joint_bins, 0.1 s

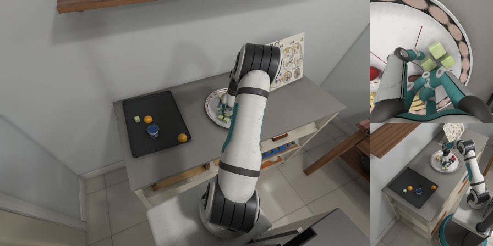R joints 39 48 87 4 52 -68, 512 -350 867, -6 12 -99, 89 45 0, 32, tips 0 -37 147, -20 7 92, 10 14 147, -10 14 147, 13 4 120. Torso joints 700. Base. Camera 10 152 1640, 55 -26 -79, -43 -90 0

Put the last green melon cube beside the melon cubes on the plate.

128 125 128 128 131 127 52 128 128 128 128 128 128 128 128 128 128 128 128 128 128 128 128 128 128 128
